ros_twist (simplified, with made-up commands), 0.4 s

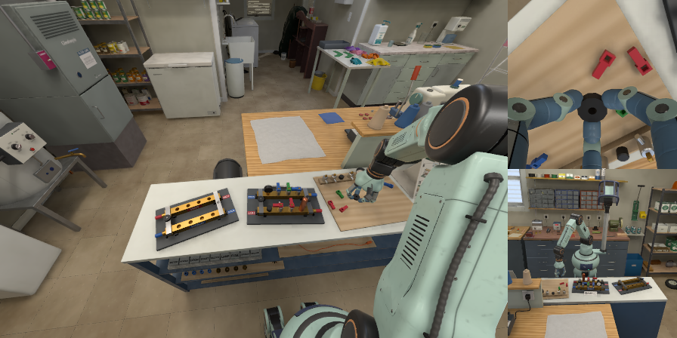R 408 -275 109, 1 -1 -100, 90 43 0, 22, tips 0 -19 146, 16 9 145, -17 9 145. Base. Head -6 47. Camera 51 202 715, 68 -7 -73, -11 -99 0

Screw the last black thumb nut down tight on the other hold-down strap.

twist: {linear: {x: 0.032, y: 0.261, z: 0.057}, angular: {x: 0.01, y: 0.01, z: 1.44}}
gripper: {position: 0.007}
thumb: {thumb_x: 0.000, thumb_y: 0.000, thumb_z: 0.000}
index: {index_x: 0.000, index_y: 0.000, index_z: 0.000}
middle: {middle_x: 0.000, middle_y: 0.000, middle_z: 0.000}
cmd_vel: {linear: {x: 0.000, y: 0.000}, angular: {z: 0.000}}
head: {pan: 0.00, tilt: 0.00}
